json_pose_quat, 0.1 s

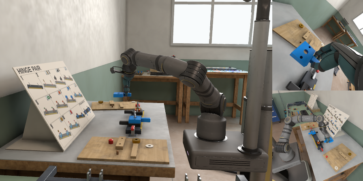R 469 -91 102, 1 0 -100, 8 -100 0, 12, tips 13 27 104, 20 52 105, 5 52 105. Base. Camera 336 1143 327, 7 -98 -17, -100 -7 2
{"arm": {"position": [0.469, -0.091, 0.102], "rotation": [0.001, 0.999, 0.040, 0.005], "gripper": 0.012, "thumb": [0.013, 0.027, 0.104], "index": [0.020, 0.052, 0.105], "middle": [0.005, 0.052, 0.105]}, "base": [0.000, 0.000, 0.000]}

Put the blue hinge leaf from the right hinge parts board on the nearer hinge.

{"arm": {"position": [0.408, -0.053, 0.105], "rotation": [0.001, 1.000, 0.019, 0.000], "gripper": 0.001, "thumb": [0.016, 0.051, 0.094], "index": [0.018, 0.039, 0.100], "middle": [0.004, 0.041, 0.100]}}
